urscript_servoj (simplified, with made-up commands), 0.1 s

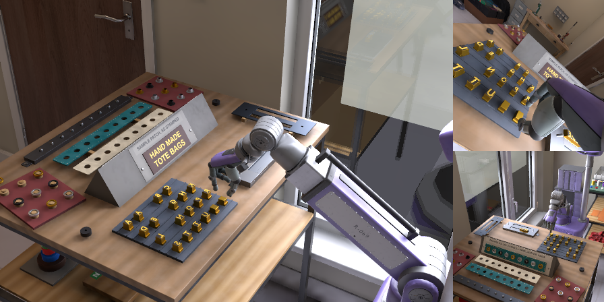R joints -13 127 44 -8 -91 10, 569 108 57, 0 0 -100, 100 0 0, 11, tips 15 26 122, 15 69 123, 6 37 86, -9 32 78, -18 32 70. Torso joints 289. Base. Camera -86 1203 1021, 42 -72 -55, -86 -51 1
servoj([-0.2235, 2.2232, 0.044, -0.1350, -1.5846, 0.1780])
rq_move(224)
set_thumb([0.015, 0.026, 0.122])
set_index([0.015, 0.069, 0.123])
set_middle([0.006, 0.037, 0.086])
set_ring([-0.009, 0.032, 0.078])
set_little([-0.018, 0.032, 0.070])
set_torso([0.289])
set_base([0.000, 0.000, 0.0000])

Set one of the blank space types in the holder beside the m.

servoj([-0.2252, 2.2127, 0.041, -0.1313, -1.5763, 0.1846])
rq_move(225)
set_index([0.015, 0.068, 0.123])
set_middle([0.006, 0.037, 0.087])
set_ring([-0.009, 0.031, 0.077])
set_little([-0.018, 0.032, 0.071])
set_base([0.000, 0.000, 0.0001])
